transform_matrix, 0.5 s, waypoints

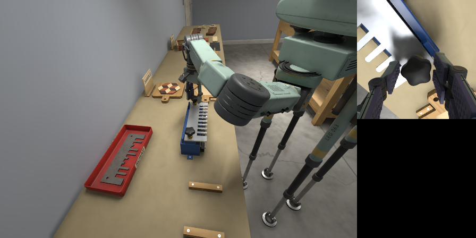R 498 -259 135, 0 0 -100, 36 -93 0, 47. Base. Camera 776 344 565, -22 -73 -65, -93 36 -8
matrix: 0.933 0.360 0.000 0.498 0.360 -0.933 -0.002 -0.259 -0.001 0.001 -1.000 0.135; gripper: 0.047
base: 0.000 0.000 0.000

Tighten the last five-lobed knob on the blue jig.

matrix: 0.553 0.833 0.002 0.498 0.833 -0.553 -0.002 -0.259 -0.001 0.003 -1.000 0.135
